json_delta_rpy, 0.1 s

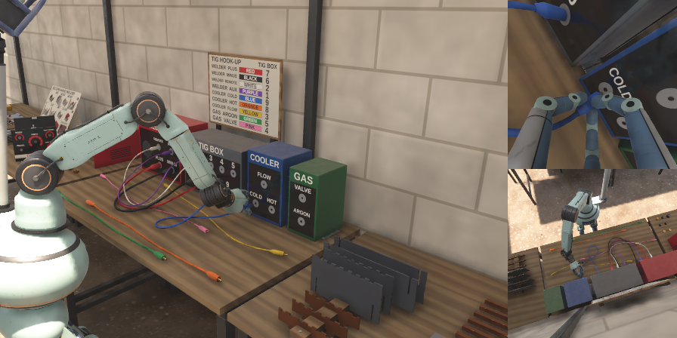R 616 -229 68, 83 26 -50, 45 -84 30, 13, tips 0 -17 145, 7 3 140, -16 9 145. Base. Camera -529 -1393 782, 68 66 -33, 70 -71 1

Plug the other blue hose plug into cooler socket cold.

{"arm": {"grip": 0.00}}
